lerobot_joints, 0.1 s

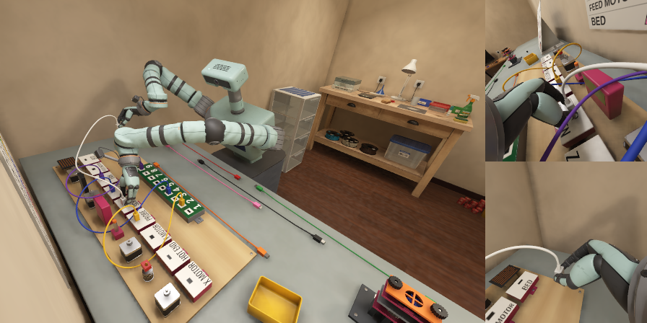R joints 148 75 -112 125 -155 125 -46, 578 -269 156, 71 -1 -71, -1 -100 0, 5, tips 13 26 104, 13 49 105, 6 38 53. L joints 130 19 -115 46 -125 113 -71, 724 81 45, 37 2 -93, 2 -100 -1, 3, tips 15 -28 104, 13 -50 105, 5 -37 52. Torso joints 85. Base. Camera 911 686 565, -68 -53 -51, -67 74 12
{"right_j1.pos": 148.3, "right_j2.pos": 75.4, "right_j3.pos": -112.0, "right_j4.pos": 125.0, "right_j5.pos": -155.1, "right_j6.pos": 124.6, "right_j7.pos": -46.4, "right_grip.pos": 6, "right_thumb_x.pos": 13.0, "right_thumb_y.pos": 26.1, "right_thumb_z.pos": 104.4, "right_index_x.pos": 13.2, "right_index_y.pos": 49.1, "right_index_z.pos": 105.5, "right_middle_x.pos": 5.7, "right_middle_y.pos": 38.0, "right_middle_z.pos": 53.1, "left_j1.pos": 130.3, "left_j2.pos": 19.1, "left_j3.pos": -114.7, "left_j4.pos": 45.9, "left_j5.pos": -124.6, "left_j6.pos": 112.9, "left_j7.pos": -70.8, "left_grip.pos": 3, "left_thumb_x.pos": 14.6, "left_thumb_y.pos": -28.4, "left_thumb_z.pos": 103.9, "left_index_x.pos": 13.2, "left_index_y.pos": -50.1, "left_index_z.pos": 104.8, "left_middle_x.pos": 5.4, "left_middle_y.pos": -37.4, "left_middle_z.pos": 52.3, "t1.pos": 85.5, "forward.pos": 0.0, "left.pos": 0.0, "turn_left.pos": 0.0}

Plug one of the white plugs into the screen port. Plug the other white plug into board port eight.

{"right_j1.pos": 148.4, "right_j2.pos": 75.5, "right_j3.pos": -112.0, "right_j4.pos": 125.1, "right_j5.pos": -155.1, "right_j6.pos": 124.7, "right_j7.pos": -46.5, "right_grip.pos": 0, "right_thumb_x.pos": 14.6, "right_thumb_y.pos": 42.0, "right_thumb_z.pos": 99.4, "right_index_x.pos": 15.5, "right_index_y.pos": 35.2, "right_index_z.pos": 99.9, "right_middle_x.pos": 5.7, "right_middle_y.pos": 38.1, "right_middle_z.pos": 53.1, "left_j1.pos": 130.3, "left_j2.pos": 19.3, "left_j3.pos": -114.7, "left_j4.pos": 46.3, "left_j5.pos": -124.7, "left_j6.pos": 112.8, "left_j7.pos": -70.4, "left_grip.pos": 0, "left_thumb_x.pos": 16.4, "left_thumb_y.pos": -58.4, "left_thumb_z.pos": 88.4, "left_index_x.pos": 19.6, "left_index_y.pos": -19.5, "left_index_z.pos": 87.4, "left_middle_x.pos": 5.4, "left_middle_y.pos": -37.5, "left_middle_z.pos": 52.2, "t1.pos": 85.5, "forward.pos": 0.2, "left.pos": 0.0, "turn_left.pos": 0.0}
